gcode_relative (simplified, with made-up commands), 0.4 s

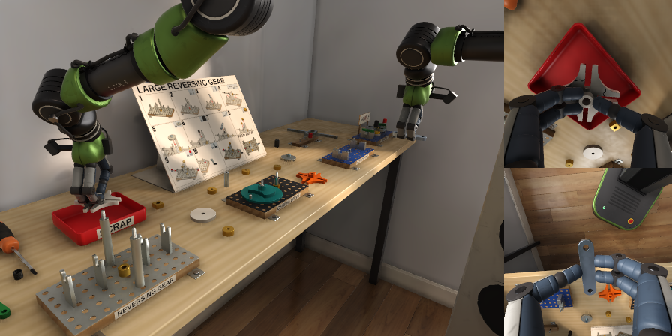R 331 -199 954, 0 0 -100, -48 88 0, 13, tips 0 -15 128, 12 15 131, -12 15 130. L 452 541 855, 0 0 -100, 91 -42 0, 12, tips 0 14 129, 12 -15 130, -12 -14 130. Base. Camera -274 508 1177, 86 -38 -35, -40 -92 2

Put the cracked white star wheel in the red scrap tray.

T1 G91 G1 X0.0 Y0.0 Z0.0 A0.0 B0.0 C0.0 S0.0
T2 G91 G1 X-0.1 Y0.6 Z-1.5 A0.0 B0.0 C0.0 S0.0
